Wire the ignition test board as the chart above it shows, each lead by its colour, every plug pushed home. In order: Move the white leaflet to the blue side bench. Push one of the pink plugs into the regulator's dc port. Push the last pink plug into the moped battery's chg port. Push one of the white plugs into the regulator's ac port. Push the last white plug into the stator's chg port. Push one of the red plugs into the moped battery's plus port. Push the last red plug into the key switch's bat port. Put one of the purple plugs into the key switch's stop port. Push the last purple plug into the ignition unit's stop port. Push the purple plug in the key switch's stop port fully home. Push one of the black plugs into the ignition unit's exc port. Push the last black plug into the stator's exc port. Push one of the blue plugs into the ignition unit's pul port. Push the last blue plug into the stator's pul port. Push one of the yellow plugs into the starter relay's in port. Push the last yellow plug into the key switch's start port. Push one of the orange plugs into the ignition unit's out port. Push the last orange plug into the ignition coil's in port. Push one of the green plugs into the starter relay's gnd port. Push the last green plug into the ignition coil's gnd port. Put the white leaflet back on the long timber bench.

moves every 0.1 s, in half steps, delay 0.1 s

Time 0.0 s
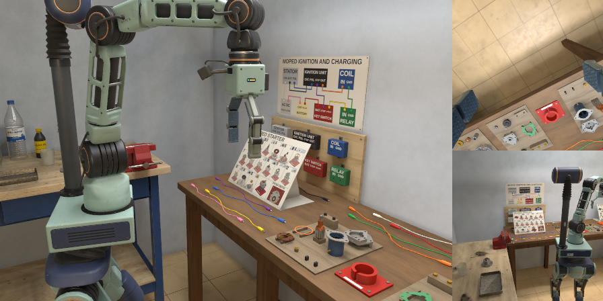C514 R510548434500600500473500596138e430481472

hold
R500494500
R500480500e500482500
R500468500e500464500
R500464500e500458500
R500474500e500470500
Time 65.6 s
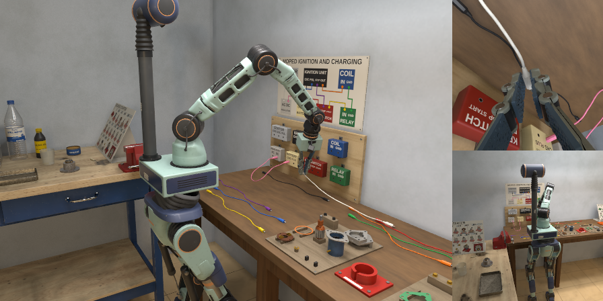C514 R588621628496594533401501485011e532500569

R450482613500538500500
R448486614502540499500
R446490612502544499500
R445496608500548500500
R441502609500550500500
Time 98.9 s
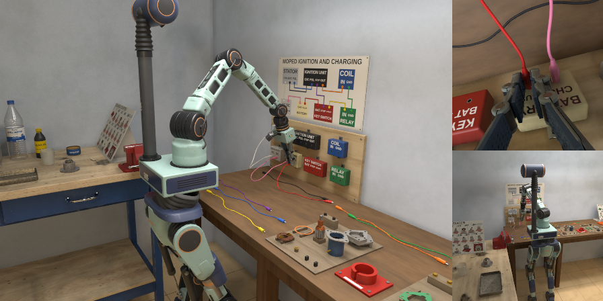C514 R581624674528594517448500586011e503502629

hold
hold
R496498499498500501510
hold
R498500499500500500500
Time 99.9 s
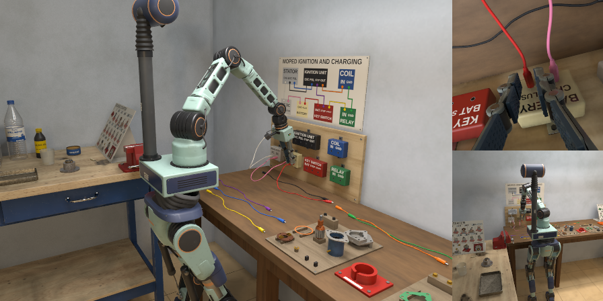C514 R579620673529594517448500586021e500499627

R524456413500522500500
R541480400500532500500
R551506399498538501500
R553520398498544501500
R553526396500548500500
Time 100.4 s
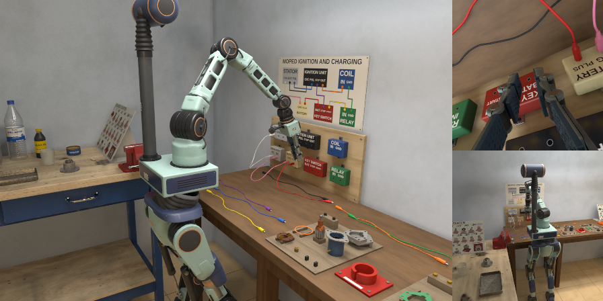C514 R586612650533594510470500595021e499492620

R551528397500550500500
R551530399500550500500
R552532401499550498500
R550532401498548499500e539546520
R544530405498546499500e540550518
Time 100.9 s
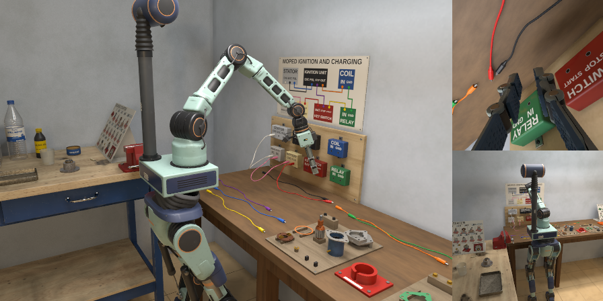C514 R599619626533594497511499599021e508500622

R538524419499540498500e538542510
R531518438499532498500
R520512461500520500500
R508506483
hold
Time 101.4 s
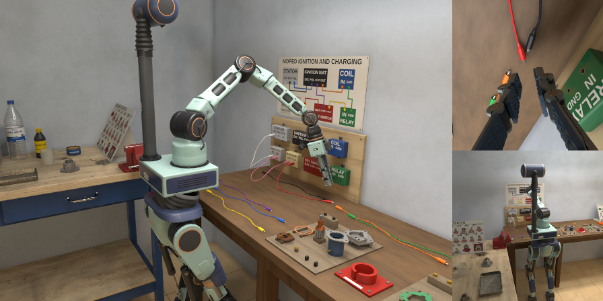C514 R610626604530594484547500588021e518510625

R498498501499500498500
hold
R501500502
R504510499
R511526493
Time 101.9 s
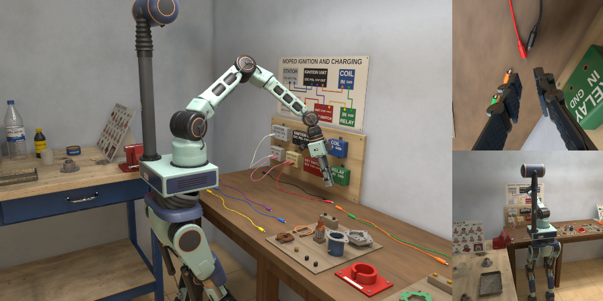C514 R610626603530594484547500588021e518510625

R518548489500502500500
R521568486
R516570489500502500500
R509556494
R504536499
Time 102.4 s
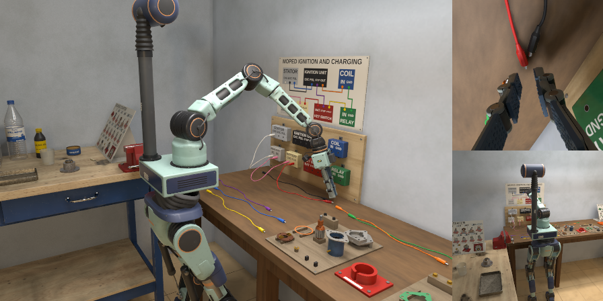C514 R614640600530594483549500587021e526519624

R500518500
R497506503
R491502505
R486502508
R480502512
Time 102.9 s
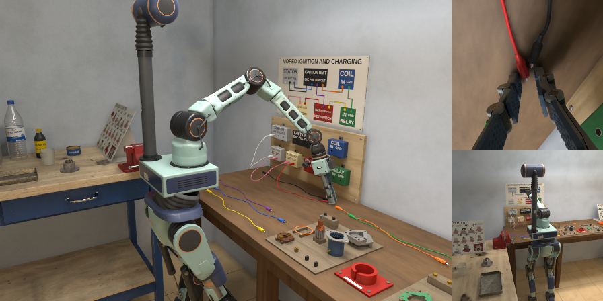C514 R614645601530594483549500587021e527522624

R478502512
R482502511
R489504507
R495506504
hold
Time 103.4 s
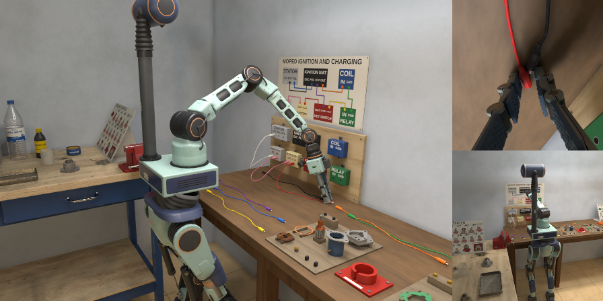C514 R610645603530594483549500587021e525520626

hold
R498506501501500502490
R498506501501500502490
R498506501501500502490
R499506498500500500487
hold
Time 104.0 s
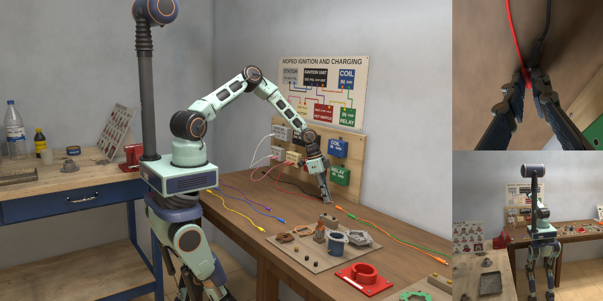C514 R609645603530594483549500587012e525520626

hold
hold
hold
R499476502
R494446510498498501500
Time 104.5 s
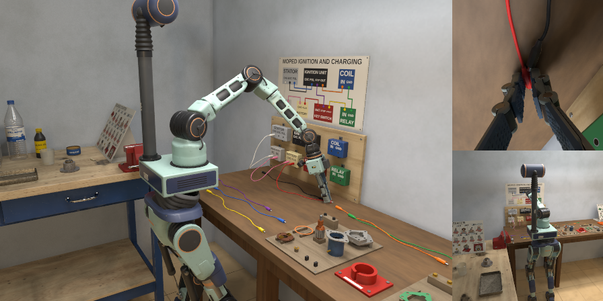C514 R609645603530594483549500587011e525520626

R479424537498490501500
R460426567500480500500
R446444589500470500500
R441464601499460502500
R443476596499450502500e451460497
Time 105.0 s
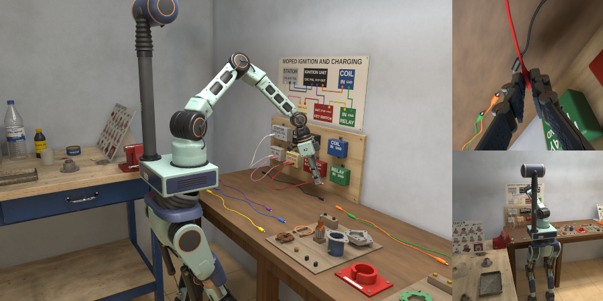C514 R599628619533594489532500595011e511507628

R450482584500442500500
R458484574501438502500
R464484564501438502500
R466486559501438502500
R469488552502442501500
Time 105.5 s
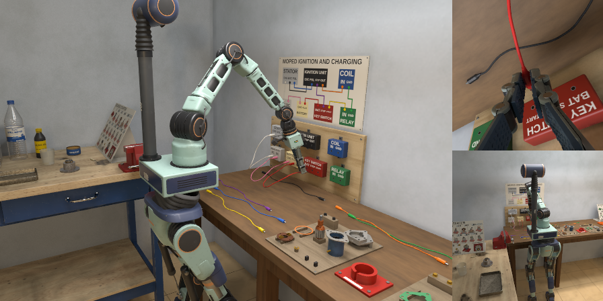C514 R587623640534594507477501597011e504496621

R474490542502454501500
R483492529500468500500
R490496517500484500500
hold
hold
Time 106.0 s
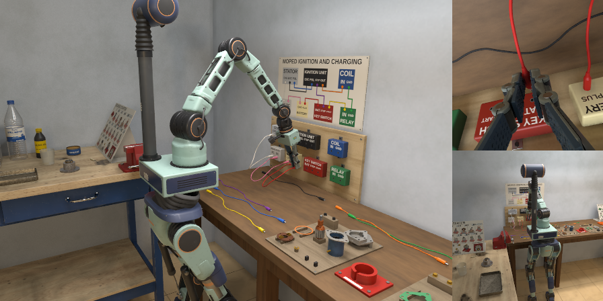C514 R582621649530594517448501586011e506491612

hold
hold
hold
R499502498
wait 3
R514508505
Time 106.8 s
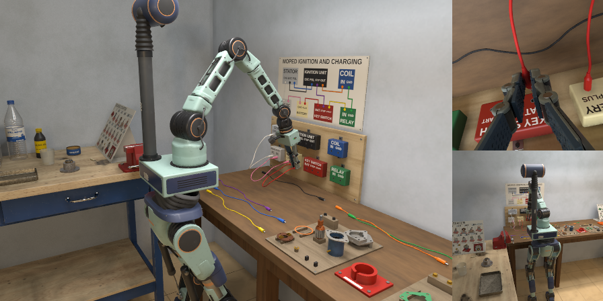C514 R582621648530594518448501586011e506491612

R527514509
R534514511
R532508512
R524504512
R517502510
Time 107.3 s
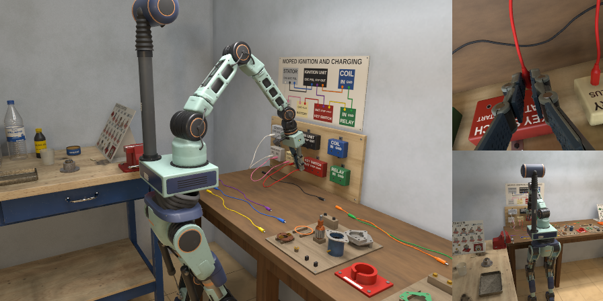C514 R589624651530594517448500586011e511496614

R513500509
R512500507
R510500506
R510500506
R510500506
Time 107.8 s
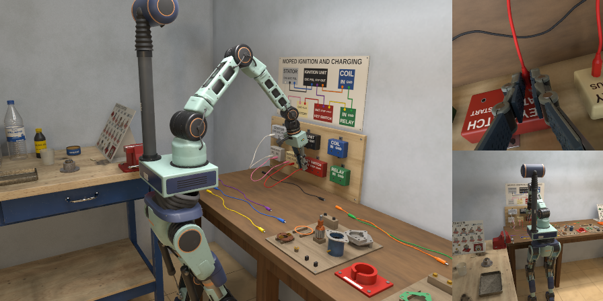C514 R592624653530594517448500586011e513498616

hold
hold
hold
R510502506
R515502508
R520502511
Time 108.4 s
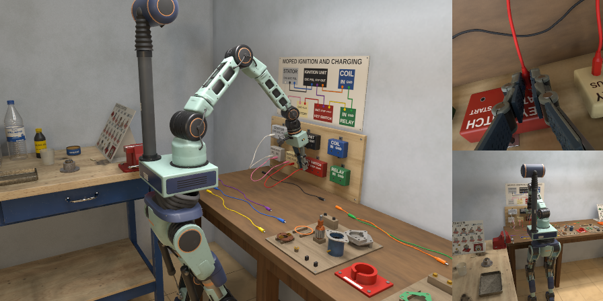C514 R592624653529594517448500586011e513498616

R522500513
R522500513
R515500508
R508500506
R502500501
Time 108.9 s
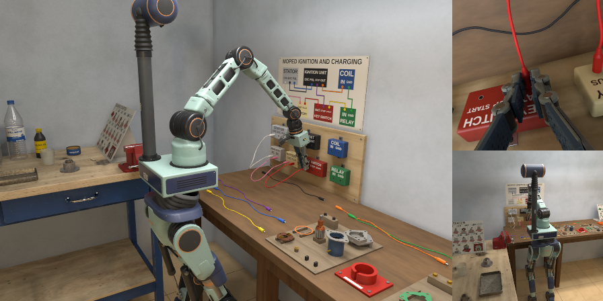C514 R594624654528595517448500586011e514500617

R500500500
R498498499
hold
hold
R498498499500500500510
